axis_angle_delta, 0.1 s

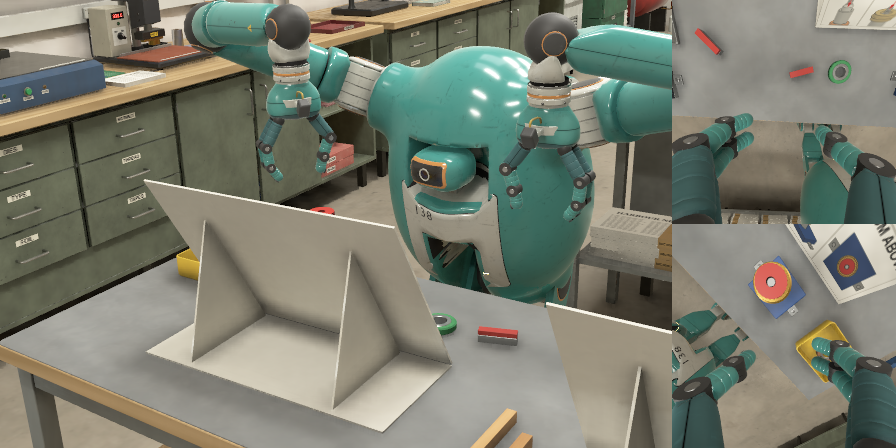R 390 -150 210, 1 1 -100, 80 -59 0, 61, tips 0 -40 145, 12 38 147, -12 38 146. L 363 277 206, 0 0 -100, -1 -100 0, 68, tips 0 43 146, 12 -42 146, -12 -42 146. Base. Camera 1498 726 637, -76 -55 -35, -57 82 -5

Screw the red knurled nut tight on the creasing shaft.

right position: -1.7 -3.0 -0.1; rotation: -0.93 0.36 -0.01 0.6; gripper: 6.2; thumb: 0.0 0.0 0.0; index: 0.0 0.0 -0.1; middle: 0.0 0.0 0.0
left position: 0.0 0.0 0.0; rotation: 0.92 -0.38 0.05 0.1; gripper: 6.8; thumb: 0.0 0.0 0.0; index: 0.0 -0.1 0.0; middle: 0.0 -0.1 0.0
base: 0.0 0.0 0.0
